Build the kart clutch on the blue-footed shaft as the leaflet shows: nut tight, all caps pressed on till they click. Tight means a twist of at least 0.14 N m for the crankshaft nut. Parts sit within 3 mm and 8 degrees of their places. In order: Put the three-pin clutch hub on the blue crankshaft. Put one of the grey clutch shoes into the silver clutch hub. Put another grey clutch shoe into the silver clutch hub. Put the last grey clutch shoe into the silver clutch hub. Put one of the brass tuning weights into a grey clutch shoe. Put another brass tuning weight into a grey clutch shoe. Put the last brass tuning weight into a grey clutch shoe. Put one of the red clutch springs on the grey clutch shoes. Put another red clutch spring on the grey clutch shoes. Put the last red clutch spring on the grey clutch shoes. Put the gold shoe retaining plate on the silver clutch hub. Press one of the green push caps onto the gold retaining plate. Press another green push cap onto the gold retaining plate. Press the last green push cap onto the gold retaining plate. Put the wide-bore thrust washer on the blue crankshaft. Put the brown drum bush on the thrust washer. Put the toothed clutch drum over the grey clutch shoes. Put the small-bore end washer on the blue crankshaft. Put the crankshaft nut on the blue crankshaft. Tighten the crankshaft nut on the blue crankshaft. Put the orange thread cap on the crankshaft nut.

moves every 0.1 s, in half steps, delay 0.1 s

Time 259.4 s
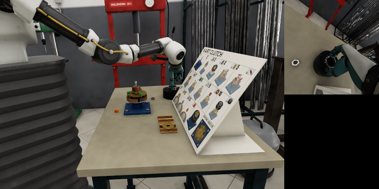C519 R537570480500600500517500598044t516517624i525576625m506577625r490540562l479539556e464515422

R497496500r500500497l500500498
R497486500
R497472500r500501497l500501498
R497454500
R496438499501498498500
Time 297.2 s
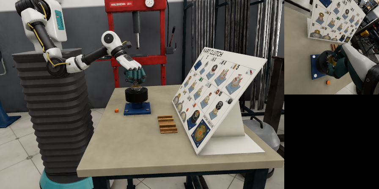C519 R488555441500600500582500443015t518527606i517572609m506543574r490540566l479539560e392535468

R535498472i500493498
R551494514i500498499
R531496547
R491496558t504502499i500501500
R463498537t509503499
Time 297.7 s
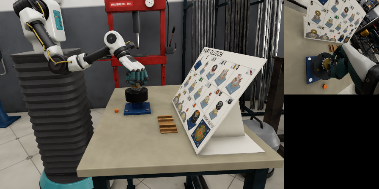C519 R492555442500600500582500443014t515526607i517566607m506543574r490540566l479539560e398533472

R447500492t504502499
R470498459t501500500
R504500443t499500500
R534500469i500493498
R552494513t499500500i500497500
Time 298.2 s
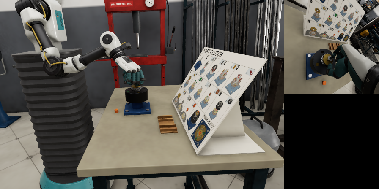C519 R490556436500600501582501443013t518527606i517567607m506543574r490540566l479539560e395532466

R528496547i500499500
R489496559i500501501
R463498537t508503499i500501500
R450500491
R470498459t501500500
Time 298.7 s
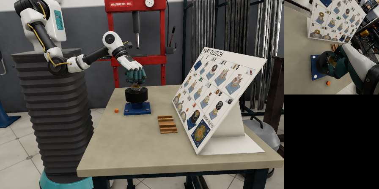C519 R489555444501600500583500444015t518527606i518572609m506543574r490540566l479539560e393535471

R502500444i499495499
R536498473i500493498
R554494514t499500500i500498500
R531496547
R491496558t503503499i500501500
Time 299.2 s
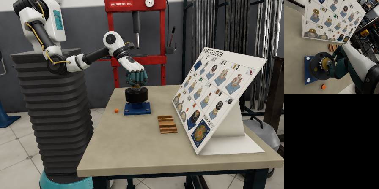C519 R492555441500600501582501443015t512525608i517567608m506543574r490540566l479539560e398532470

R462498536t508503499
R447500492
R470498459t501500500
R502500444i499495499
R537498471t499500500i500493499
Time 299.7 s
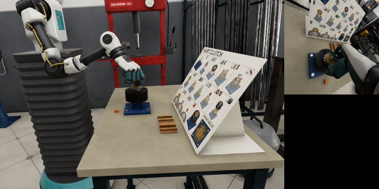C519 R488556438499600500582501443014t518527607i517568608m506543574r490540566l479539560e392534466

R552494515
R531496547i500500499
R489496559t504503499i500501500
R462496533t508504498
R448500490t503502499
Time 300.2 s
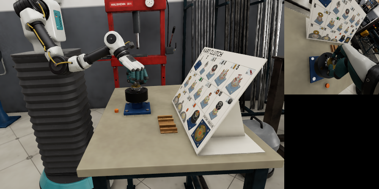C519 R490556444500600500582500443013t517527606i517567608m506543574r490540566l479539560e395534472

R470498459t500501500
R502502444t499500501i499496499
R535498472i500493498
R552494515i500498499
R531496537
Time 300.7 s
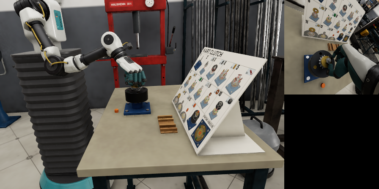C519 R492556437499600500582501443015t514524607i517566608m506543574r490540566l479539560e398532468

R495496530t504503499i500501500
R480498514t509504498
R482498500
R491498498t501501499
Rt499500500
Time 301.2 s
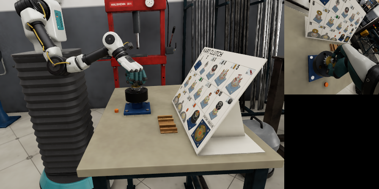C519 R490556441500600500582500443012t519528606i517567608m506543574r490540566l479539560e395533469

Rt499499500
hold
hold
R495496522
R489498532
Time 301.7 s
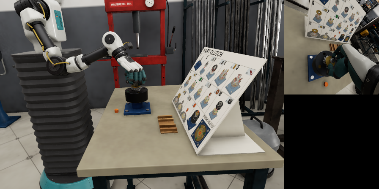C519 R490556441500600500582500443013t518527606i517567608m506543574r490540566l479539560e395534470

R474498512
R465500476
R489500454i500495499
R524500460i500492498
R552494494i500495499
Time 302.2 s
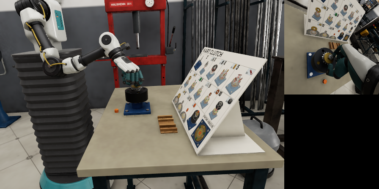C519 R488556437500600500582501443014t518527606i517567608m506543574r490540566l479539560e394533466

R548496530i500499500
R510496553i500501500
R476496550t506503499
R454498511t505503499
R455500473t501501500
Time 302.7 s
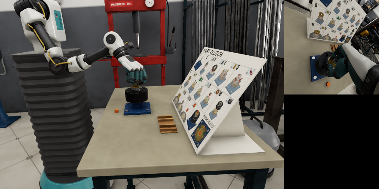C519 R489556445501600500582500443014t518527606i518568608m506543574r490540566l479539560e394535472

R486500449
R517500452t499500500i499494499
R546494492i500496499
R547494532i500499500
R510496556
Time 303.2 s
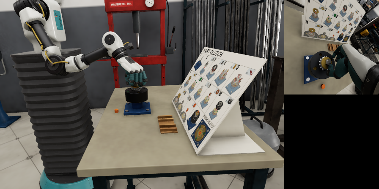C519 R492556437499600500582501443015t510525607i517566608m506543574r490540566l479539560e398532469

R475498555t508502499
R456498518t509503498
R455500475t502501499
R487500450
R520500454i500493498
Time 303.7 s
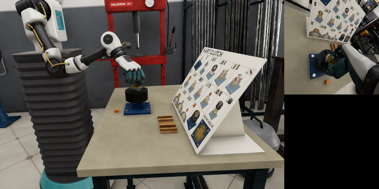C519 R487556440499600500582500443014t518528606i517569608m506543574r490540566l479539560e392534467

R548494493t499499501
R545496533i500499500
R510496556i500501500
R476498553t508503499
R454498514t507503498
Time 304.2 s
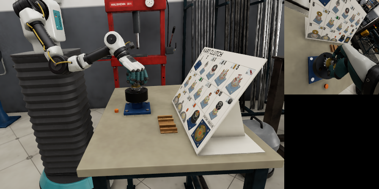C519 R490556444500600500582500443013t517527607i517567608m506543574r490540566l479539560e397534472

R454500474t501501499
R486500449
R517500449i500494498
R546494489i500495499
R547494532i500499500
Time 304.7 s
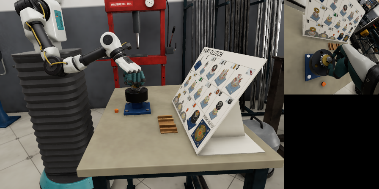C519 R491556436499600500582501443014t516526606i518567607m506543574r490540566l479539560e396532467

R510496556
R476498556
R456500518t509503498
R455500475t502501500
R486500449
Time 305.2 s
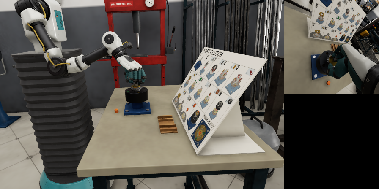C519 R488556443500600500582500443015t519527606i517573609m506543574r490540566l479539560e393535469

R520500454t499499500i500493498
R548494493i500495499
R545496533i500499500
R510496556t501502500i500501500
R476498553t508503499
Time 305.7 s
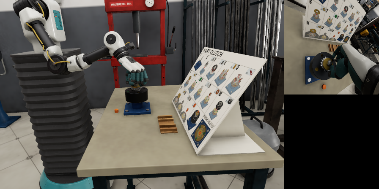C519 R492556442500600500582500443014t515526607i517567608m506543574r490540566l479539560e398532471

R454498514t507503498
R454500474t502501499
R486500449t499500500
R517502449i499494499
R545494491i500495499
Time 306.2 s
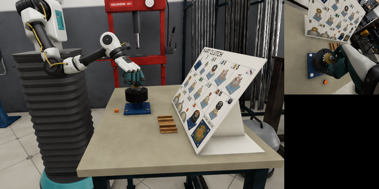C519 R490556436500600501582501443013t517527606i517567608m506543574r490540566l479539560e394533466

R545496533i500499500
R510496556
R475498555t508502500
R455498517t509502499
R455500475t502501500
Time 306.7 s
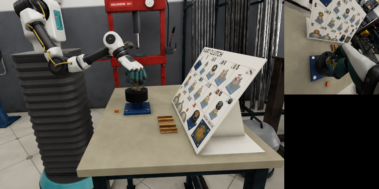C519 R489555444501600500582500443015t518527607i517570609m506543574r490540566l479539560e394535472

R487502450
R520500454t499500500i500493498
R548494493i500495499
R548494530i500499500
R513496537i500501500
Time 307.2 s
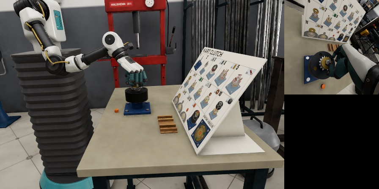C519 R492556437499600500582501443015t510525608i517566608m506543574r490540566l479539560e398532469

R485498524
R481500507t510504497
R487500500t504502498
Rt500500499
Rt498499501
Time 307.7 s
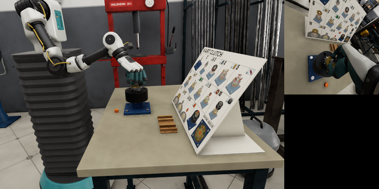C519 R490556441500600500582501443013t518527606i517567608m506543574r490540566l479539560e395533469

hold
hold
R500496503500474500500
R502496501500448500500
R500496500500432500500
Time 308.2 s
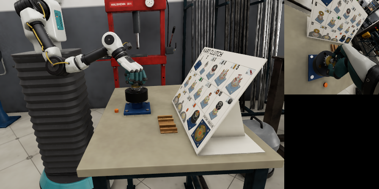C519 R490556441499600500590501456013t517527607i517567608m506543574r490540566l479539560e394533466

R499496502500432500500
R499494502500454497500
R497494503500478497500
hold
hold
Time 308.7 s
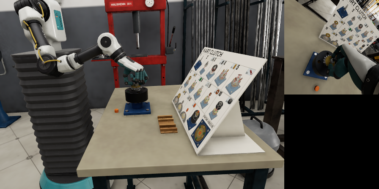C519 R490556441500600500599500486013t517527607i517567608m506543574r490540566l479539560e391531458

hold
Rt500505500i500495500
hold
Ri501495500
R499496502i501495500
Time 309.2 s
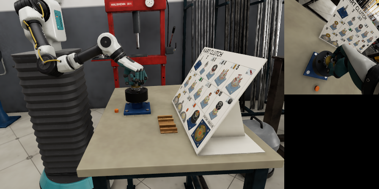C519 R490556440500600500599500486007t517531607i518562608m506543574r490540566l479539560e391531458

Rt500500499i500497499
Rt501506496i501492495m500500498r500500498l500501498
Rt502513492i503487491m500500497r500500497l501500497
Rt502515492i503485491m500500497r500500497l501500497
R497496503500500500500t502516492i503483491m500500497r500500497l501501497
Rt501516492m500500497r500500497l501500497
R497496503500510500500m500500497r500500497l500500498
